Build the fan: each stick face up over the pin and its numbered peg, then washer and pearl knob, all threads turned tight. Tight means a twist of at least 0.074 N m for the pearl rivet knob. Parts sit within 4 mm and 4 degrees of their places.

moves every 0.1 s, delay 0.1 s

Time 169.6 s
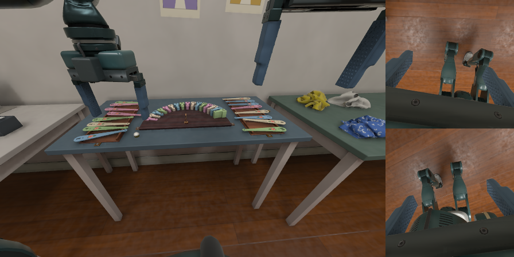C534 R540516298500600500599500488110e596482251 L459539317500600500599500487110e397496277

hold
R500498500 L500498500
R500493500e500493500 L500493500e500493500
R500486500e500485500 L500486500e500485500
R500481500e500480500 L500481500e500480500
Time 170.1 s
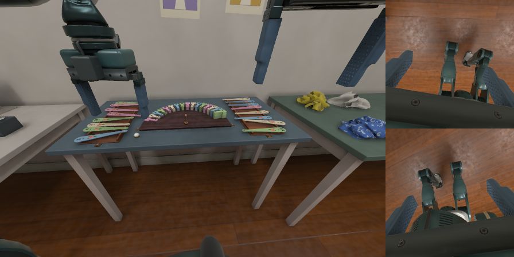C534 R540515298500600500599500488110e596483251 L459538317501600500599500487110e397497277

R500477500e499479500 L500477500e501479500
R500475500e499479500 L500475500e501479500
R500477499e499480500 L500477500e500479500
R500480500e500480500 L500480500e500480500
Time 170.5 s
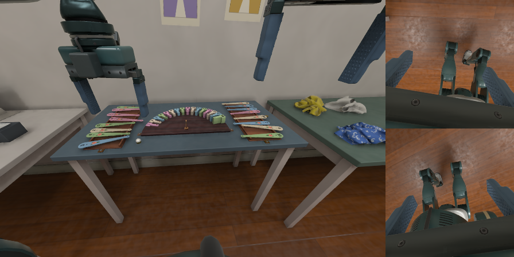C534 R540514298500600500599500488110e595483251 L459537317501600500599500487110e397497277

R500481500e500480500 L500481500e500480500
R500480500e500480500 L500481500e500480500
R500480500e500480500 L500481500e500480500
R500480500e500480500 L500480500e500480500
